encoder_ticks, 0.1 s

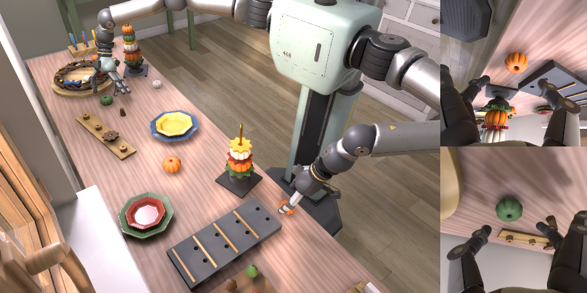R joints 101 66 -125 46 -54 40 -42, 571 -664 67, 35 24 -90, -54 84 1, 80, tips 0 -50 145, 23 101 131, 0 48 147, -23 103 129. L joints 90 76 -101 130 -57 0 -16, 423 234 62, 16 -39 -91, 93 38 0, 86, tips 0 53 145, 23 -103 129, 0 -50 147, -23 -102 129. Torso joints 662. Base. Camera 977 561 839, -48 -55 -68, -75 66 -1
3192,2804,623,2567,1428,2499,1570,80,0,-50,145,23,101,131,0,48,147,-23,103,129,3071,2910,897,3523,1399,2044,1865,86,0,53,145,23,-103,129,0,-50,147,-23,-102,129,662,0,0,2048

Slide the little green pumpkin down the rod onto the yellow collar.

3182,2792,619,2541,1435,2513,1571,80,0,-50,145,23,103,129,0,48,147,-23,103,129,3071,2911,897,3523,1400,2044,1864,86,0,53,145,23,-103,129,0,-50,147,-23,-103,129,662,0,0,2048
